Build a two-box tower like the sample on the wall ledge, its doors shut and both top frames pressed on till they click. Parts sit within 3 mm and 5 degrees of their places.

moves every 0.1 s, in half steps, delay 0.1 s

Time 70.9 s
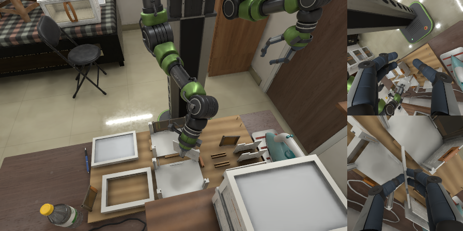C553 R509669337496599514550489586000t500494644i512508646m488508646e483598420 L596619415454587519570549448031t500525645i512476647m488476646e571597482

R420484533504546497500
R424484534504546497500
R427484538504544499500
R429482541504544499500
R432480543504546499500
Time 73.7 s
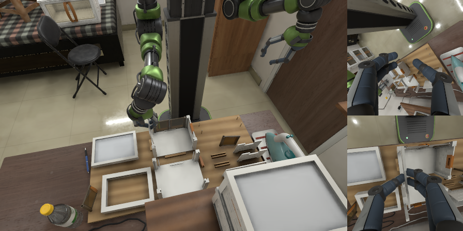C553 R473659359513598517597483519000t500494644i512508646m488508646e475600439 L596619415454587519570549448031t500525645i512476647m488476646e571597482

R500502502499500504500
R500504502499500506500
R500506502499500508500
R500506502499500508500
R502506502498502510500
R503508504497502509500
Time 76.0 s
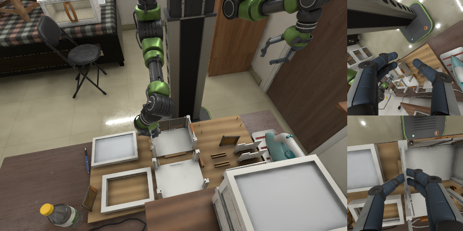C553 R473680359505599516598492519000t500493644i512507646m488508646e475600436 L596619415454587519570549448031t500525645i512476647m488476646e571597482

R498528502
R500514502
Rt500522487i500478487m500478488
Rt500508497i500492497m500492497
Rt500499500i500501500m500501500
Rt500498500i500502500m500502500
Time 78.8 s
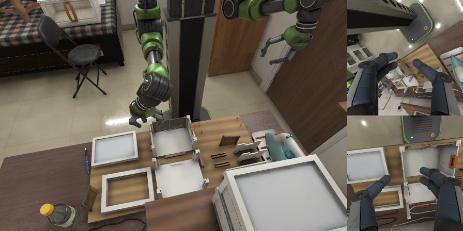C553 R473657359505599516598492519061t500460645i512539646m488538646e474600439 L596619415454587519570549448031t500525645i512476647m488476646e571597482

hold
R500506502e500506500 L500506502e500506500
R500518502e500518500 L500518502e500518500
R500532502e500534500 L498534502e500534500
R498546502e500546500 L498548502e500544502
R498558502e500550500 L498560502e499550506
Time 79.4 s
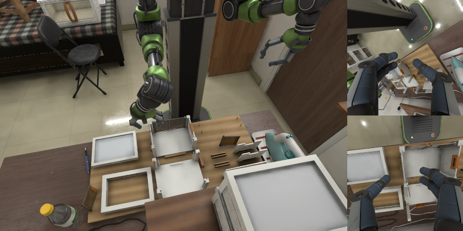C553 R473660359505599516598492519061t500460645i512539646m488539646e474603439 L596622415454587519570549448031t500525645i512476647m488476646e571600482

R498560502e500552500 L500560502e499550504
R500556502e500552500 L500556502e498550502
R500552502e500550500 L500550502e500550500
R500550502e500550500 L500548502e500550500
R500548502e500550500 L500548502e500550500
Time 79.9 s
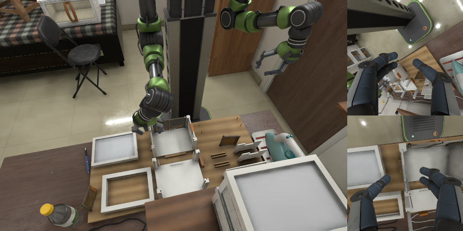C553 R473673359505599516598492519061t500460645i512539646m488539646e474614439 L596634415454587519570549448031t500525645i512476647m488476646e570611482

R500548502e500550500 L500548502e500550500
R500546502e500550500 L498548502e500550500
R500548502e500550500 L498548502e500550500
R500546502e500550500 L498548502e502550500
R498548502e500550500 L501548504e500550500
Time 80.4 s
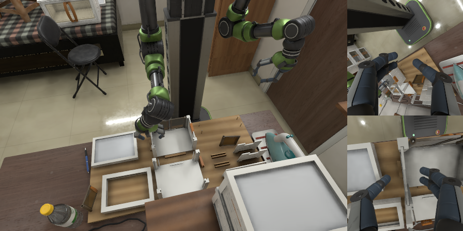C553 R473684359505599516598492519061t500460645i512539646m488539646e474625439 L596645415454587519570549448031t500525645i512476647m488476646e570622482

R498546500e500550500 L500546502e502550500
R498540500e500550500 L500538502e503552495
R500526502e500540500 L500526502e503542495
hold
R500502502
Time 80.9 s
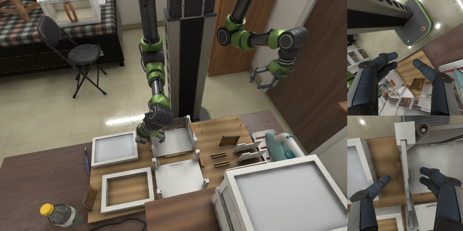C553 R473693359505599516598492519061t500460645i512539646m488539646e474636439 L596655415454587519570549448031t500525645i512476647m488476646e571633482

hold
hold
R500474500
R500444498
R503412493498502500500
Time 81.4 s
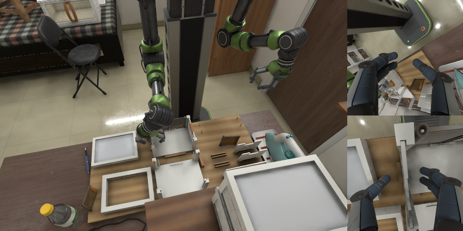C553 R473691359505599516598492519061t500460645i512539646m488539646e474637439 L596655415454587519570549448031t500525645i512476647m488476646e571634481

R510402484494502501500
R530416459486504500500
R548442432480506499500
R564460415474508500500
R569468410471508498500
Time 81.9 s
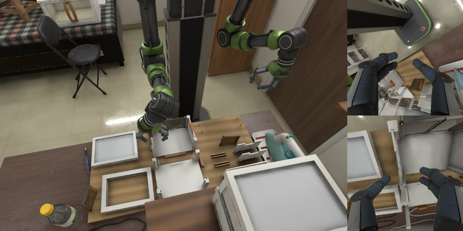C553 R479674350505600506598494516061t500460645i512539646m488539646e476637433 L596655415454587519570549448031t500525645i512476647m488476646e571634482

R576468413471508498500
R576466415471508496500
R574474416473508496500
R567488413477506495500
R551518409484504498500
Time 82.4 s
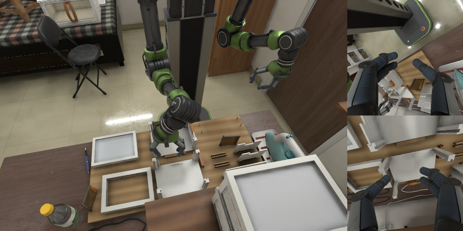C553 R495668330506599485599496511061t500460645i512539646m488539646e481635420 L596655415454587519570549448031t500525645i512476647m488476646e571634482

R534546408
R524566407496500501500
R518574408
R517576412
R514574421
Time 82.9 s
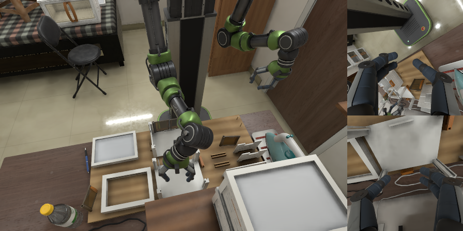C553 R503679309506598480599496510061t500460645i512539646m488539646e487630404 L596655415454587519570549448031t500525645i512476647m488476646e571634482

R513564437500500498500
R509552452499500496500
R506534471
R502520484
R501508494
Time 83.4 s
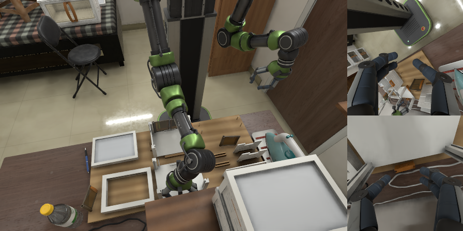C553 R506692296507598480599495510061t500460645i512539646m488539646e491623391 L596655415454587519570549448031t500525645i512476647m488476646e571634482

R500502498
hold
hold
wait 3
R501516504
R501532504
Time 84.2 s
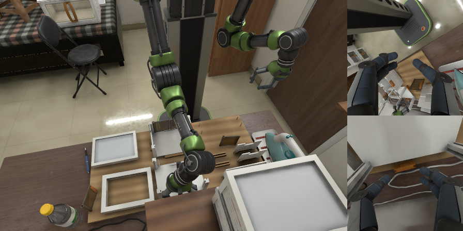C553 R506692296507598480599495510061t500460645i512539646m488539646e491622389 L596655415454587519570549448031t500525645i512476647m488476646e571634482

R501538504
R500530502
R500518502
hold
hold
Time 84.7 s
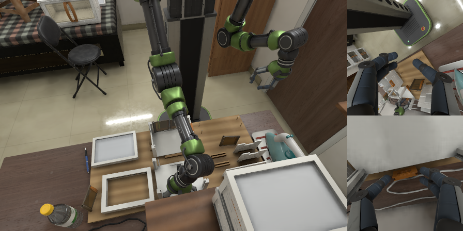C553 R506699296507598480599495510061t500460645i512539646m488539646e492621388 L596655415454587519570549448031t500525645i512476647m488476646e571634482

hold
Rt500508500i500492500m500492500
Rt500502500i500498500m500498500
Rt500505500i500496500m500496500
Rt500505500i500495500m500495500
R498498502t500505500i500495500m500495500
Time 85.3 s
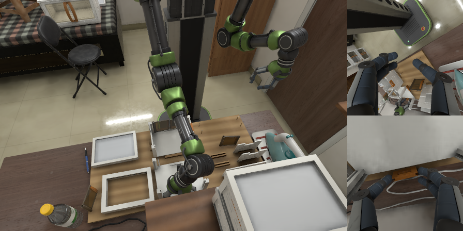C553 R506699296507598480599495510053t500464645i512535646m488535646e492621388 L596655415454587519570549448031t500525645i512476647m488476646e571634482

Rt500504500i500495500m500495500
Rt500501500i500499500m500499500
Rt500504499i500496499m500498499
Rt500508498i500493498m500496499
hold
Rt500508499i500491499m500496500
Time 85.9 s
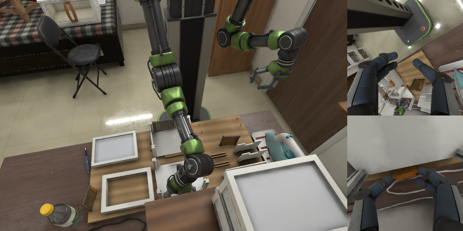C553 R506699296507598480599495510045t500468645i512532646m488529646e492621388 L596655415454587519570549448031t500525645i512476647m488476646e571634482

Rm500497500
Ri500489499m500497500
Rt500507499i500488498
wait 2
R497466509
R495434517500500502500
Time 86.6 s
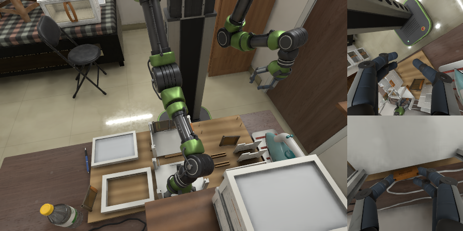C553 R506699296507598480599495510041t500470645i512533647m488524646e492621388 L596655415454587519570549448031t500525645i512476647m488476646e571634482

R490402530
R491392544
R493390560
R501398573500498500500
R523418583498496498500
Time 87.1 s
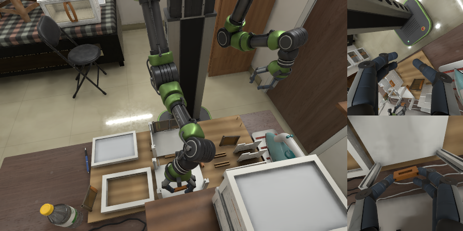C553 R504682301507598480599495510041t500470645i512533647m488524646e489627397 L596655415454587519570549448031t500525645i512476647m488476646e571634482

R547442592497496496500
R570470597495494495500
R581492595495494495500
R584504596493494495500
R582508599493492495500
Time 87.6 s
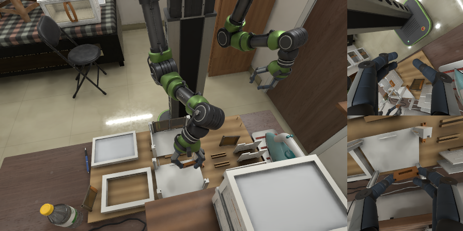C553 R515668322510597477599493514041t500470645i512533647m488524646e488633412 L596655415454587519570549448031t500525645i512476647m488476646e571634482

R575506604493492495500
R569506607493492493500
R561510610493494493500
R555520609495494495500
R544550590502498498500
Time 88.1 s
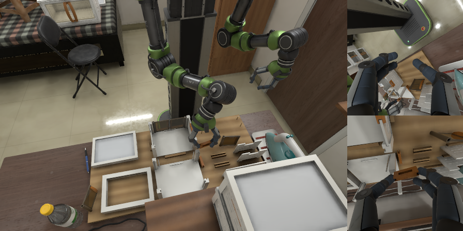C553 R532670345515595471598491520041t500470645i512533647m488524646e485636427 L596655415454587519570549448031t500525645i512476647m488476646e571634482

R532580566509504503500
R518600538513510506500
R507602517515512508500
R499586508513512506500
R495564505509508505500
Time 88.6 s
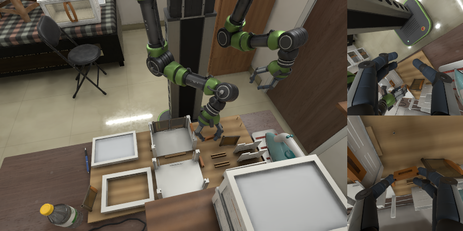C553 R539687359511596476598492516041t500470645i512533647m488524646e483636430 L596655415454587519570549448031t500525645i512476647m488476646e571634482

R493542505507506503500
R495526505
Rt500506499i500490498
hold
R496500501500500500500t500505499
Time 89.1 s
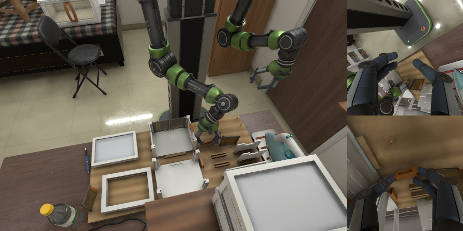C553 R538697360507598480599495511041t500471645i512533647m488524646e486636428 L596655415454587519570549448031t500525645i512476647m488476646e571634482

hold
Ri500490498m500501500
hold
hold
R494506499502500498500
R491512497503500495500i500489498
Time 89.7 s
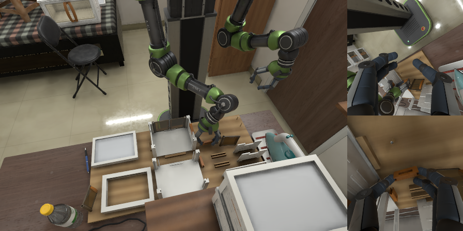C553 R538697359507598480599495511041t500471645i512533647m488524646e486636428 L596655415454587519570549448031t500525645i512476647m488476646e571634482

R491514497
R492512499
hold
R492506501501500496500t500503499i500493499
Rt500501500i500497500
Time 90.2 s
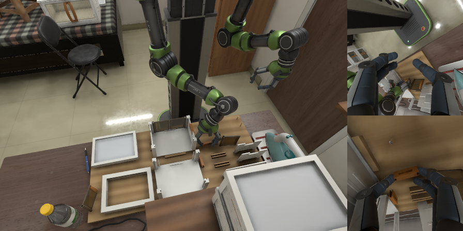C553 R538699359507598481599494510041t500471645i512534647m488524646e486636428 L597655415454587519570549448031t500525645i512476647m488476646e571634482

Rt500499500i500501500m500501500
Rt500497500i500502500m500502500
Rt500496500i500503500m500504500
Rt500494500i500503500m500505500
Rt500488500i500507500m500512501
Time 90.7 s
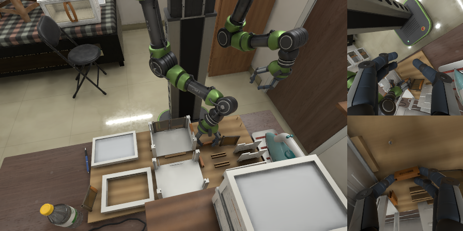C553 R538700359508598482599494510045t500470645i512537647m488527646e486636427 L597655415454587519570549448031t500525645i512476647m488476646e571634482

Rt500486500i500505500
Rt500486500i500501500
Rt500488499i500498500m500504500
Rt500490499
hold
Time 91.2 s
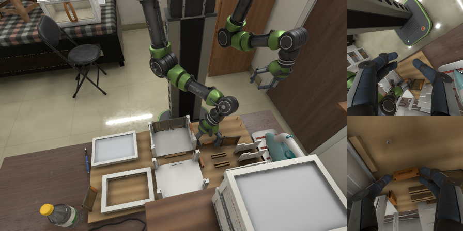C553 R539699359507598482599494510062t500460646i512540647m488538647e487636427 L597655415454587519570549448031t500525645i512476647m488476646e571634482

R486502500
Rt500494498
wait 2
Rt500495499
hold
R484488500 Lt500496500i500506500m500504500
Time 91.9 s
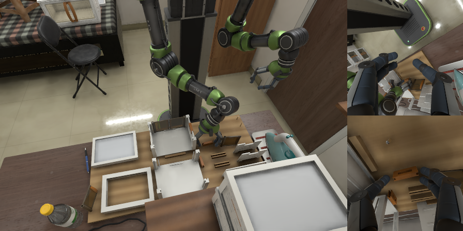C553 R539699359507598481599495510064t500458645i512540647m488539646e487636427 L597655415454587519570549448031t500525645i512476647m488476646e571634482

R484464500501498494500
R486440502499492492500t500496500 Lt500496500m500504500
R493424505498482488500 Lt500496500i500505499m500504500
R499430508500472486500t500509500i500491499m500492500 Lt500496500m500504500
R508454511506464489500t500512500i500488499m500488500 Lt500497499i500503499m500502499
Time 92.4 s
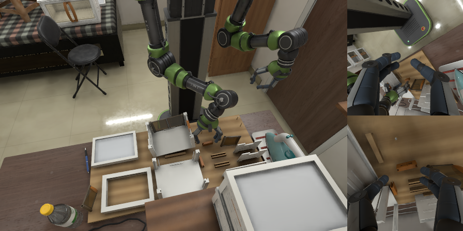C553 R537689359511598482598492516066t500456645i512540647m488539646e484636429 L596655415454587519570549448020t500520645i512483646m488481646e571634482

R510484515511458492500t500512500i500488499m500488500 Lt500488495i500510497m500509497
R510500515514456496500t500512500i500488500m500488500 Lt500497499i500502499m500502499
R508508515514456496500t500511500i500489500m500490500 Lt500491497i500507498m500508498
R508510515512458496500t500511500i500496500m500495500 Lt500505503i500495502m500498502
R506510513510458498500t500504500i500496500m500496500 Lt500499500i500501500m500501500
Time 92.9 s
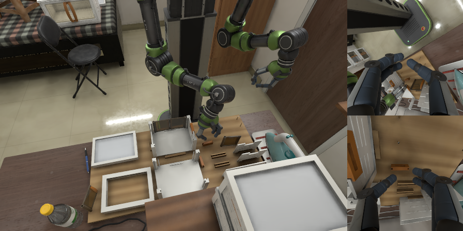C553 R540687362520598495588484545030t500475645i512522646m488522647e481637431 L596655415454587519570549448005t500511642i512490644m488488644e571634481

R506508513510456498500i500500501m500499500 Lt500506503i500495502m500496502
R504508512510456498500t500502499i500497499m500496499
R502508510508456499500t500502500i500498500m500499500
R501506508506456499500i500498499m500498499
R499506508504456499500t500504499i500496499m500496499
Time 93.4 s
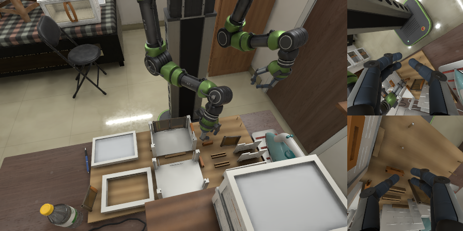C553 R541689365520598510568479570023t500479645i512519646m488519646e480637432 L596655415454587519570549448014t500516645i512485646m488485646e571634482

R499506506504456499500t500500501i500500501m500500501
R497506507504456499500t500501500i500499500m500499500
R496506503502456500500t500499501i500501501m500502501
R494506501500456500500
R494504499498456502500
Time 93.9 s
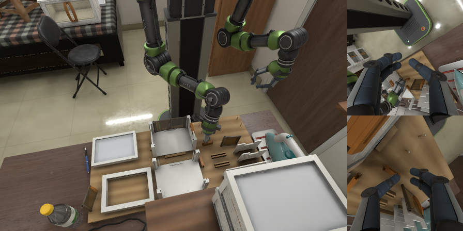C553 R541690366515597519541477588021t500480645i512519647m488518646e479637433 L596655415454587519570549448014t500516646i512485646m488485646e571634482

R493504497498456502500
R493504495496456503500
R493506493494456501500
R493504491492456501500
R492504487492456501500
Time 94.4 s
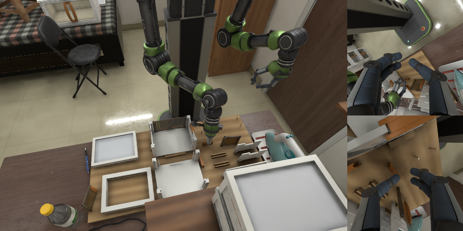C553 R539692365506598520509479597021t500480646i512519647m488518647e478637434 L596655415454587519570549448014t500516646i512485646m488485646e571634482

R494502485490458504500
R494502485490460504500
R496502484490466504500
R496500488492474501500
R497500492494482501500
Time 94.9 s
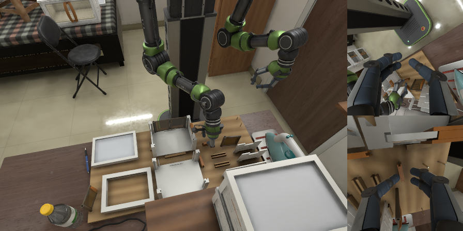C553 R538692361498599514479486597021t500480646i512519647m488518647e477637434 L596655415454587519570549448014t500516646i512485646m488485646e571634482

R497500496496490501500
R498500498498494500500
hold
hold
hold
hold
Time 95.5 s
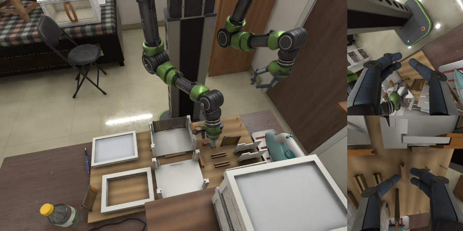C553 R538693360497599512473488595021t500480646i512519647m488518647e477637435 L596655415454587519570549448014t500516646i512485646m488485646e571634482

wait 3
R504514501498502500500
R510530502498504500500
R510538502
R506534501
R502522502
R500510502500500500500
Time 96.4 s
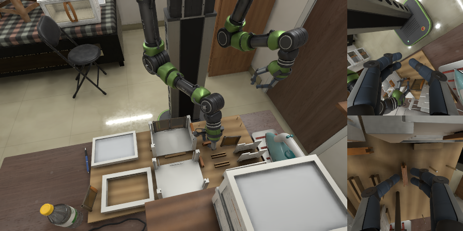C553 R539698360497599512474488596021t500480646i512519647m488518647e478637434 L596655415454587519570549448014t500516646i512485646m488485646e571634482

hold
Rt500504500i500495500m500495500
Rt500505500
Rt500505500i500494500m500495500
Rt500505500i500494500m500494500
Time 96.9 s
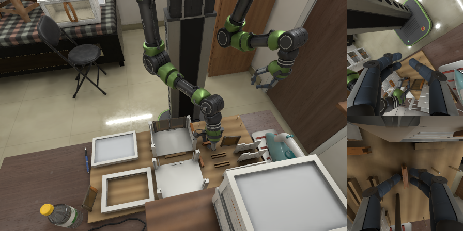C553 R539700360497599512474488596016t500483646i512516647m488516647e478637434 L596655415454587519570549448014t500516646i512485646m488485646e571634482

Rt500505500i500494500m500495500
Rt500505500i500494500m500494500
Rt500501499i500498499m500499499
Rt500514493i500489495m500489495
Rt500526484i500479489m500479489
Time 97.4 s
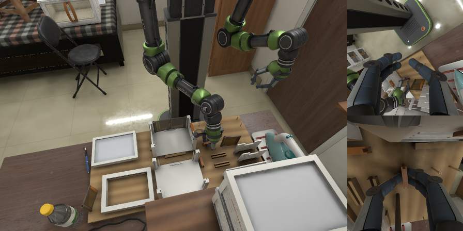C553 R539700360497599512474488596007t500487646i512511648m488511647e478637434 L596655415454587519570549448014t500516646i512485646m488485646e571634482

Rt500534477i500473484m500472484
Rt500532479
Ri500473484
Rt500530481
hold
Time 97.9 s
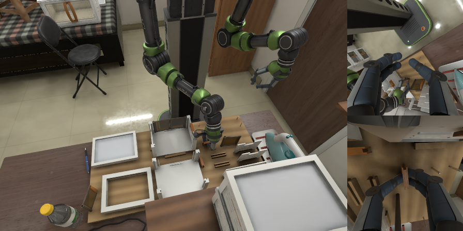C553 R539700360497599512474488596002t500490643i512509646m488509646e478637434 L596655415454587519570549448014t500516646i512485646m488485646e571634482

hold
R500468498
R501436496
R503402495
R503384495500502500500
R494374499500506500500
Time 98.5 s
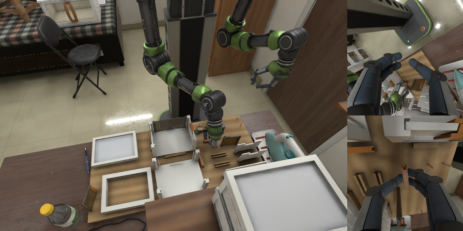C553 R540691359497599512474488596002t500490643i512509646m488509646e478637433 L596655415454587519570549448014t500516646i512485646m488485646e571634482

R480376501500512500500
R460406500502522500500
R443442497504534497500
R434476494506542497500
R432496492504544497500
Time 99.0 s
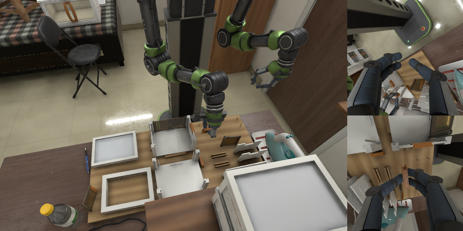C553 R534668359500599512486488598002t500490643i512509646m488509646e479637432 L596655415454587519570549448014t500516646i512485646m488485646e571634482

R432506492504544497500
R432508492502546498500
R434508494502546498500
R435508496500546498500
R435506496500544498500
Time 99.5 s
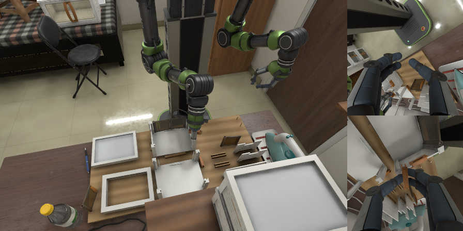C553 R519668356507599514521485597002t500490643i512509646m488509646e476637436 L596655415454587519570549448014t500516646i512485646m488485646e571634482

R435506498500544498500
R435506500500544498500
R436506502498544498500
R436504502498546498500
R436504504496546499500
